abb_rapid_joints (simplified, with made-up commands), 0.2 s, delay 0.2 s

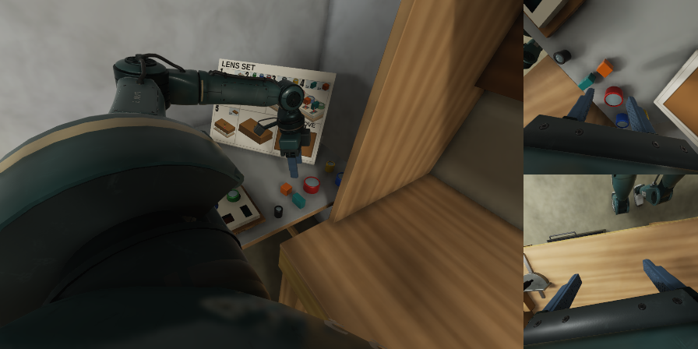R joints 124 70 -112 138 -75 89 -114, 297 -251 1071, 0 -1 -100, 0 100 -1, 110. L joints 85 81 -97 96 96 -69 -36, 428 437 942, 11 -18 -98, 75 66 -3, 58. Torso joints 443. Base. Head 57 43. Camera 74 70 1376, 40 62 -68, 84 -54 0
T_ROB_R: MoveAbsJ [124.2,70.1,-112.2,138.1,-75.1,89.1,-114.4], v10, fine, tool0;
T_ROB_R: g_MoveTo 110.0;
T_ROB_L: MoveAbsJ [84.9,81.1,-97.3,96.3,96.4,-69.0,-35.7], v10, fine, tool0;
T_ROB_L: g_MoveTo 57.6;
Set_torso [442.8];
Set_base [0.0,0.0,0.0];
Set_head [57.3,43.0];

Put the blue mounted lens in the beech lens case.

T_ROB_R: MoveAbsJ [124.2,70.1,-112.2,138.1,-75.0,89.1,-114.4], v10, fine, tool0;
T_ROB_L: MoveAbsJ [88.6,71.6,-101.4,84.8,103.2,-67.6,-51.4], v300, fine, tool0;
T_ROB_L: g_MoveTo 58.0;
Set_base [-0.2,0.0,0.0];
Set_head [57.2,43.0];
